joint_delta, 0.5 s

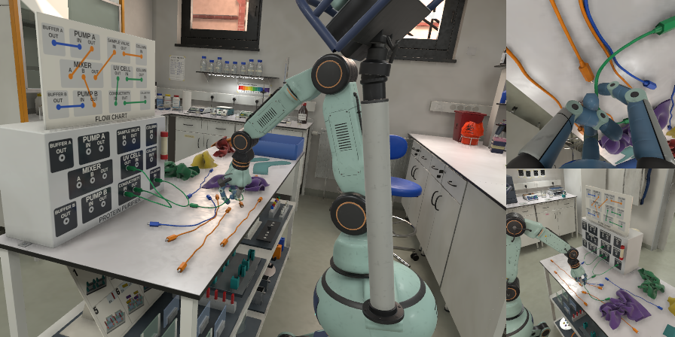R joints 14 0 124 -10 33 43, 375 -133 29, 17 -19 -97, 64 -73 25, 28, tips 0 31 95, 17 10 145, 13 -7 111. Torso joints 145. Base. Camera 10 928 455, 27 -93 -25, -95 -29 8

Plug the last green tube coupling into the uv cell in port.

R500500500500500500519t500497507i523512501m505496485
